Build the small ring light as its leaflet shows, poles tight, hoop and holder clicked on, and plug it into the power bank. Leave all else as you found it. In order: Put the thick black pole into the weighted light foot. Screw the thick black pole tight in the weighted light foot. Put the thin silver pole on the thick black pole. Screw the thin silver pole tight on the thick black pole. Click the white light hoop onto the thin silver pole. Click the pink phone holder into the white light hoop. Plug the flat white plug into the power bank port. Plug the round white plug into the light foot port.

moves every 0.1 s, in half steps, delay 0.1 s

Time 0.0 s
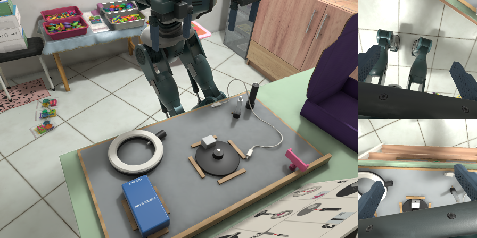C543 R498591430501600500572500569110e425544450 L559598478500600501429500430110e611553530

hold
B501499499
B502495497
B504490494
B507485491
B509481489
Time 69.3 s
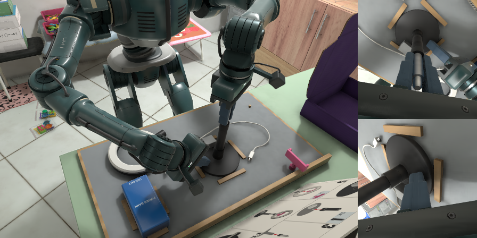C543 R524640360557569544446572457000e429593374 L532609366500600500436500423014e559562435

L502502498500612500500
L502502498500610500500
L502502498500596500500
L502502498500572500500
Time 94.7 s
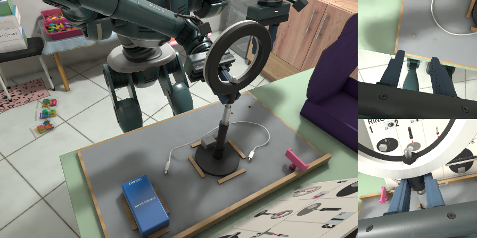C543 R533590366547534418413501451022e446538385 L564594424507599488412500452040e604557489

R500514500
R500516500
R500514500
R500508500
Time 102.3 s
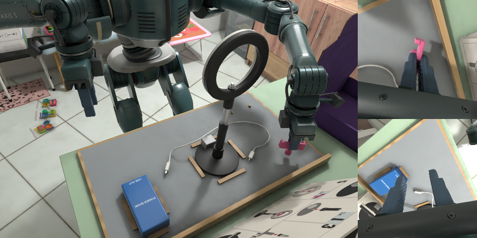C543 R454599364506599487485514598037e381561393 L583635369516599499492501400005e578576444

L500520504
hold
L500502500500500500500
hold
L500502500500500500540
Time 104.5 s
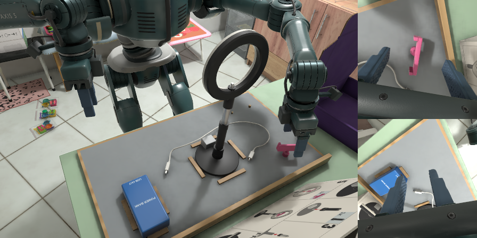C543 R454599363506599487485514598037e381561393 L583631371517598496494497400083e580574446

L499492510477574494500
L499502510475576489500
L499502512474576485500
L499502512474574479500
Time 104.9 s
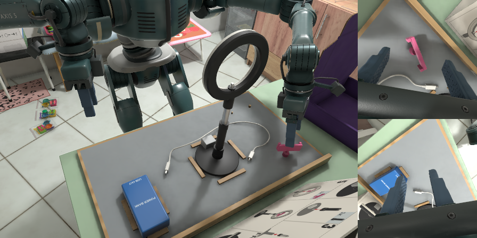C543 R454599363506599487485514598037e381561393 L583629373513594470443482420083e593573460

L497500512473572475500
L497500512473570469500
L499500512470566467500
L499500510472558467500
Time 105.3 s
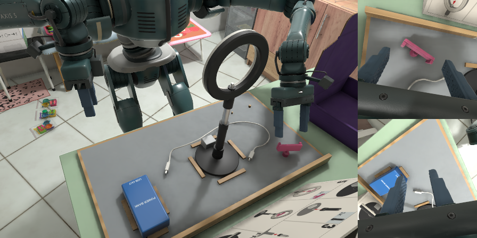C543 R454599364506599487485514598037e381561393 L582629376509583445407487465083e602576475

L499498510477546470500e515500545
L499498506488526483500e509500523
hold
L500502498500500500500
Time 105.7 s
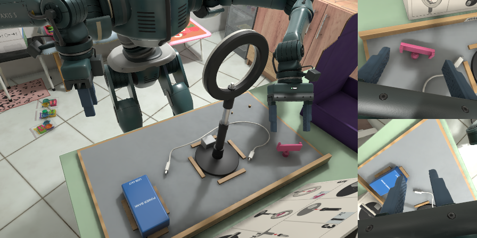C543 R454599364506599487485514598037e381561393 L582629378504574432400500494083e605577484

hold
L500500500
L502502500
L501510494
L500522484
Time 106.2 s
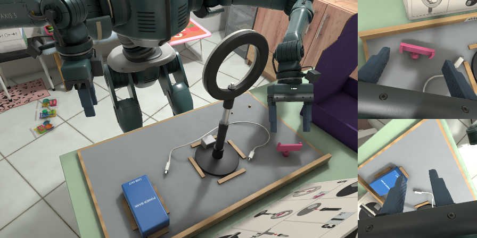C543 R454599364506599487485514598037e381561393 L582629378504574432400500494083e605578484

L500532478
L501538474
L502532480
L501522486
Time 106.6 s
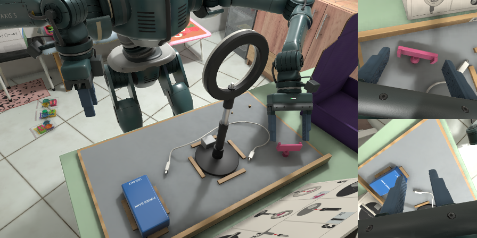C543 R454599363506599487485514598037e381561393 L582635373504574432400500494083e604581480

L501512492
hold
hold
hold
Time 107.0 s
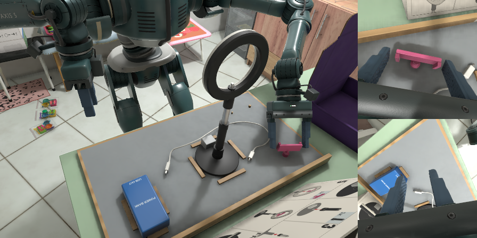C543 R454599364506599487485514598037e381561393 L582639371504574432400500494083e603582478

hold
L500498500500500500475
hold
L500500500
hold
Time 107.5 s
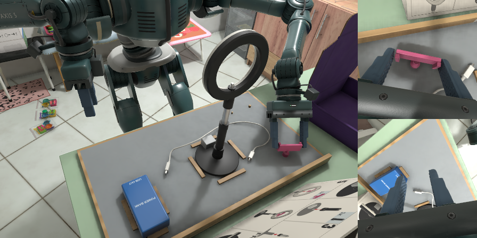C543 R454599364506599487485514598037e381561393 L582638371504574432400500494071e603582478

hold
hold
L500502500500500500493
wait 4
L498480502
L494458505500498500500
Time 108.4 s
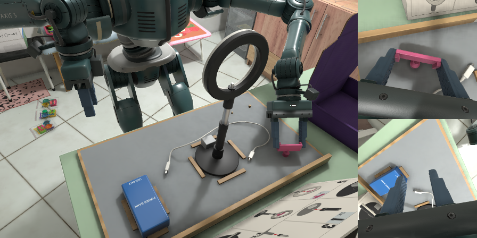C543 R454599364506599487485514598037e381561393 L582638371504574432400500494064e603582478

L474436517500496500500
L449430534500492500500
L429432548502488500500e500460504
L418438557502484502500
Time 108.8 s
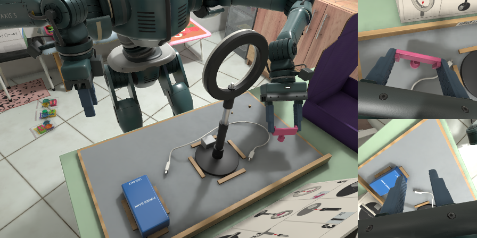C543 R454599364506599487485514598037e381561393 L575625376508574433401500489064e604577480

L410438560502484502500
L408436558500484500500
L410430544500484500500
L411424530502482500500
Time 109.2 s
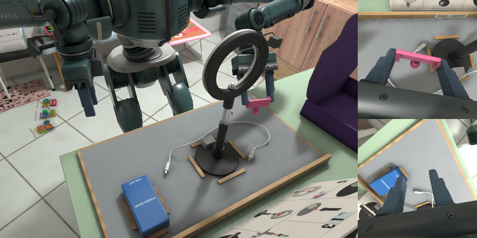C543 R454599364506599487485514598037e381561393 L556611389515574434403500477064e602569477

L412414509502480500500
L422408486500480500500
L435408461500482500500
L446408443500482500500
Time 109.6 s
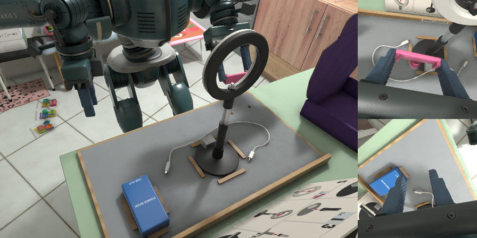C543 R454599364506599487485514598037e381561393 L538592389525574438407500463064e591556462

L457418436498484500500
L467428437498488500500
L479448452498492500500
L486466467498496500500
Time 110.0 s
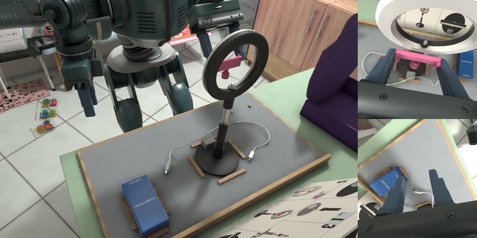C543 R454599363506599487485514598037e381561393 L530576377531574441411500454064e575546451

L494484485498498500500
hold
L502500500
hold
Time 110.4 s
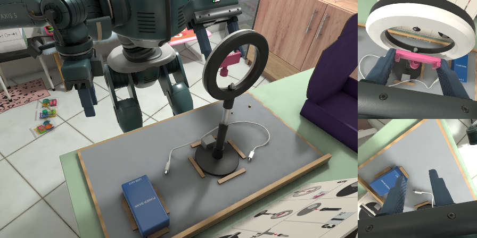C543 R454599364506599487485514598037e381561393 L528572373533574441413500452064e570544448

L502500498
L509500487
L517500474
L519502468
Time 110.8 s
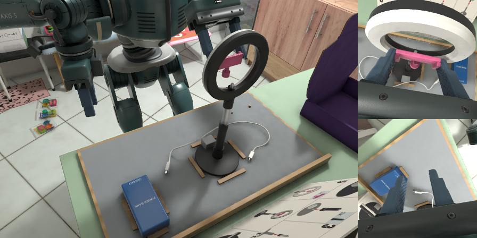C543 R454599364506599487485514598037e381561393 L530572371533574441413500452064e570544448

L515500472500500498500
L510500483
hold
hold
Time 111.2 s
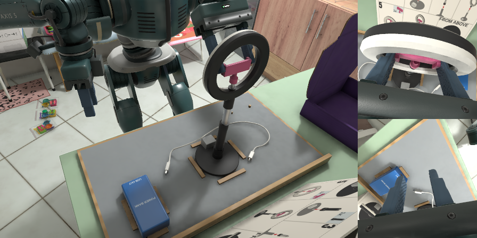C543 R454599364506599487485514598037e381561393 L533572366533573441413501451064e569545447

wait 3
L500506498
L500510498
L500514498
L500512500
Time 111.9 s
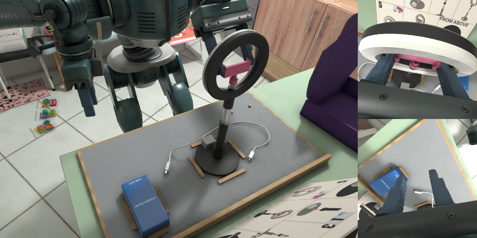C543 R454599364506599487485514598037e381561393 L533573366533573441413501451064e569546447

hold
hold
L500516500504500502500
L498524500506500501500
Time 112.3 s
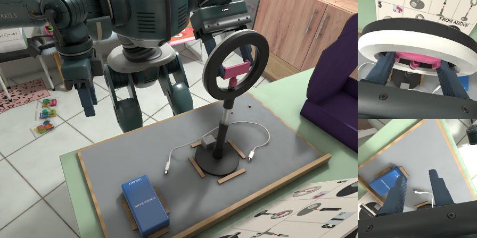C543 R454599364506599487485514598037e381561393 L533573366534573440413500451064e570546447

L498530502
L498536502508500501500
L500540500510500503500
L498546500512502503500
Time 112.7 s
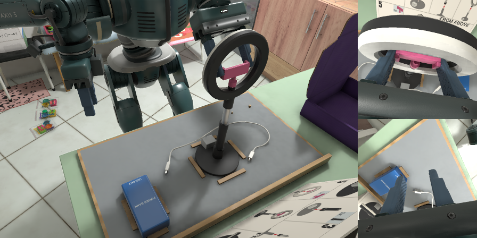C543 R454599364506599487485514598037e381561393 L532574366534572440413501451064e570546447

hold
hold
L498538500512500503500
hold
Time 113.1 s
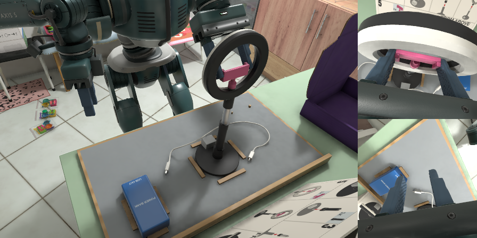C543 R454599364506599487485514598037e381561393 L532575366534573440413501451064e570547447

hold
L500526500508500503500
L500516500506500503500
L500506498504500502500
L500498498502500502500
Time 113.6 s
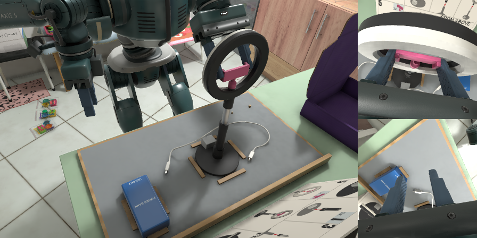C543 R454599364506599487485514598037e381561393 L533575366534573441413501451064e570547447

hold
L500496500
hold
hold
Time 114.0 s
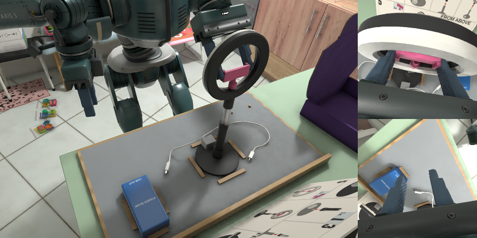C543 R454599363506599487485514598037e381561393 L533575366533574442413501451064e570546447

R514512499502516496486 L500498500498500500510
R528526495505536491500 L498498504498500500507
R543542491506558485500 L490498519
R555552490510574481500 L480502538502500500500
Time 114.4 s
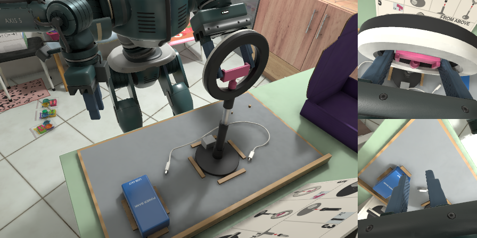C543 R457601363508599488498512599027e383561392 L533575366533573441413500451071e570546447

R561556489512582481500e532498477 L473512565509500505500
R565556487514586480500e537498474 L475526587519500510500
R567558487516588480500e539502474 L487546600534500518500
R565560489520588480500e543506473 L499562603547500525500
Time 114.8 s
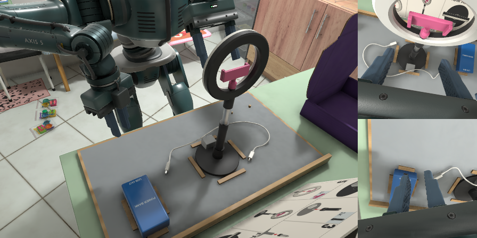C543 R470613361516598490554500584023e390561387 L527577379530578446413500451071e573545449

R565560487520586480500e542508475 L505566600551500529500
R565558487522586482500 L504560594549500527500e541520526
R561554489524582483500 L502544572539500522500e531508525
R557552490522576484500 L501530550526500515500e520510516
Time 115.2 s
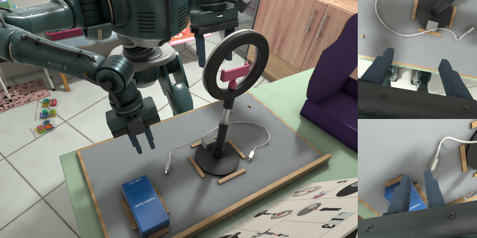C543 R486627358525597494594477525023e399562381 L528591402512597479412500452071e582551454

R545540491517558488500 L501518524515500506500
R530524495513538493500
R514510497508520495500
R504504500502506498500 L500500502
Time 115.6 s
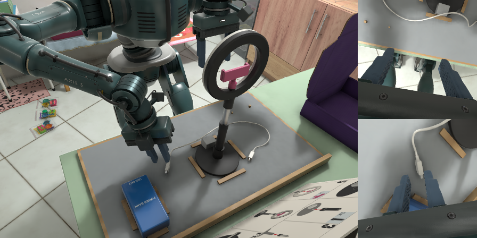C543 R495635356531595496594469485023e407565377 L528594407507599488413500452071e584553456

R500500500
L500500500
R500502500
R506518499
R512534499
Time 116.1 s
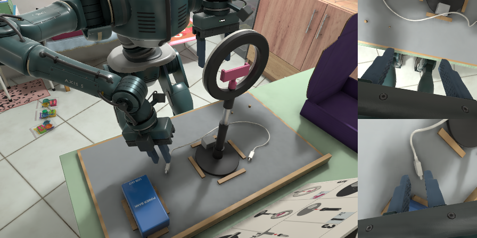C543 R495635356531595496594469484023e407566377 L528594407507599488413500452071e584553456

R514538499500502500500
R512532501
R506520499
hold
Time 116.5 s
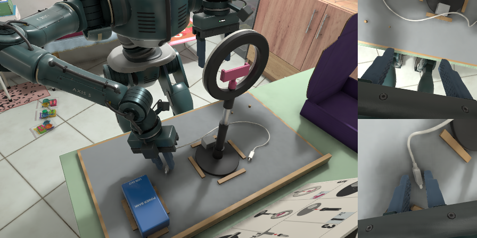C543 R498641356531595496593469483023e411569376 L528594407507599488413500452071e584553456

hold
hold
R500500502500500500477
hold
R500500500
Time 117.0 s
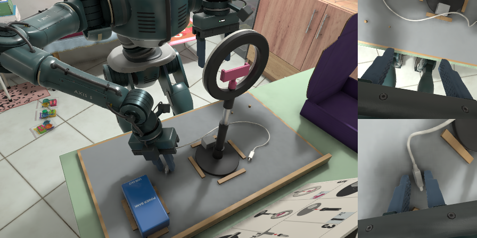C543 R498643356531595496593469483020e411569376 L528594407507599488413500452071e584553456

hold
hold
hold
hold
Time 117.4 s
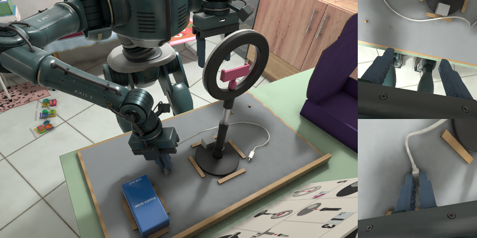C543 R498643356531595496593469483008e411569376 L528594407507599488413500452071e584553456

hold
R494486505501492488500
R489474511503482475500
R478470516504476463500
R468476522505472455500
